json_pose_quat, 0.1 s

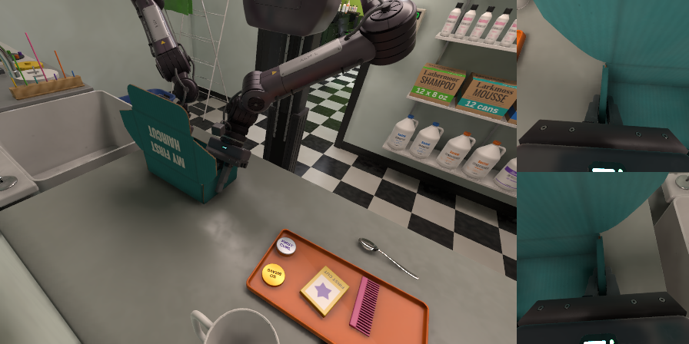R 540 -111 33, 56 -3 -82, 0 -100 4, 9. L 541 100 32, 57 3 -82, 0 -100 -4, 13. Base. Camera 914 423 475, -69 -37 -62, -53 84 9
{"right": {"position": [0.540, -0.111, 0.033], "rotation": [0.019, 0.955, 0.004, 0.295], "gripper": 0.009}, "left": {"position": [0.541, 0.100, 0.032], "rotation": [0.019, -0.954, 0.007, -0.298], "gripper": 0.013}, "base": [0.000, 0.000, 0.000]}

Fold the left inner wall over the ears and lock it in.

{"right": {"position": [0.539, -0.110, 0.033], "rotation": [0.022, 0.954, 0.004, 0.298], "gripper": 0.007}, "left": {"position": [0.541, 0.101, 0.032], "rotation": [0.020, -0.954, 0.007, -0.299], "gripper": 0.007}}
